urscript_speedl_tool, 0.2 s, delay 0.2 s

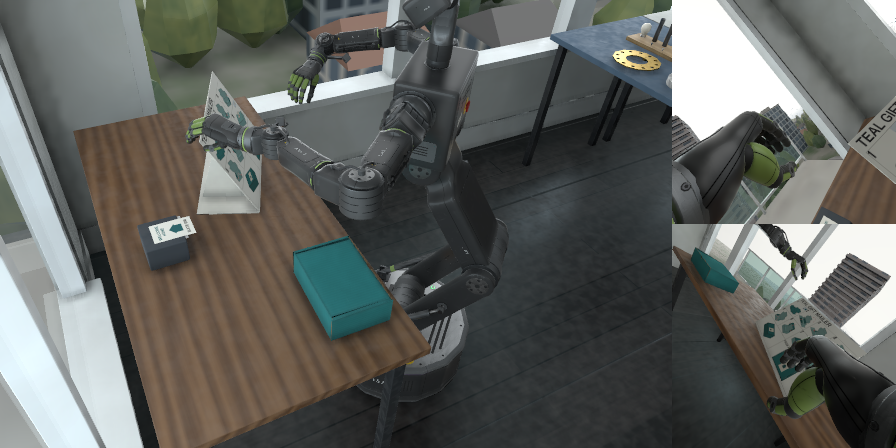R -78 987 1766, -20 90 -38, -42 -43 -80, 55, tips 15 12 124, 21 82 126, 4 82 125, -12 82 121, -28 84 109. L -312 797 1197, -69 69 23, 64 73 -25, 24, tips 15 -28 124, 21 -66 125, 4 -66 125, -12 -67 122, -28 -69 109. Base. Camera 1134, 2 66 75, 100 -3 0

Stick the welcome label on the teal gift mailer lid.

speedl(in_tool([0.000, 0.000, 0.000, 0.00, 0.00, 0.00]), a=5) # right
rq_move(108) # right
set_thumb([0.000, 0.000, 0.000]) # right
set_index([0.000, 0.000, 0.000]) # right
set_middle([0.000, 0.000, 0.000]) # right
set_ring([0.000, 0.000, 0.000]) # right
set_little([0.000, 0.000, 0.000]) # right
speedl(in_tool([-0.011, 0.162, 0.156, 0.06, -0.35, -0.34]), a=5) # left
rq_move(190) # left
set_thumb([0.000, 0.000, 0.000]) # left
set_index([0.000, 0.000, 0.000]) # left
set_middle([0.000, 0.000, 0.000]) # left
set_ring([0.000, 0.000, 0.000]) # left
set_little([0.000, 0.000, 0.000]) # left
set_base([0.000, 0.000, 0.00])
